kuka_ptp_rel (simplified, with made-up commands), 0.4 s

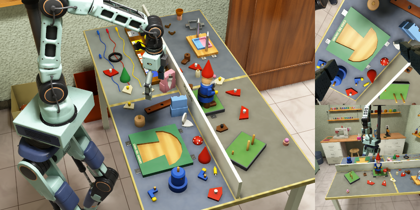R joints -41 6 -12 113 1 62 29, 373 196 303, 0 0 -100, 1 100 0, 120. Torso joints 391. Base. Camera 868 -995 1441, -27 67 -69, 93 36 -2

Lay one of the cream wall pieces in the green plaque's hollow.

PTP_REL {A1 -6.88, A2 2.04, A3 5.29, A4 -2.68, A5 -0.43, A6 0.56, A7 16.06}
GRIP(52.1)
